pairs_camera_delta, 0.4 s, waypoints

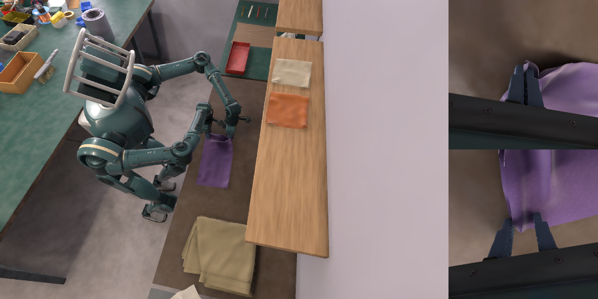R -87 -85 1388, 7 57 82, -17 82 -55, 30. L 31 -73 1357, -6 57 82, -12 81 -57, 2. Base. Camera 1929, 0 -53 -85

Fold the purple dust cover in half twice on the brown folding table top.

R: position x=+0 y=+5 z=+0 rotation rx=-0.3 ry=+0.0 rz=-0.1 grip=-5 | L: position x=+0 y=+0 z=+0 grip=-2 | base forward=+0 left=+0 turn_left=+0.0
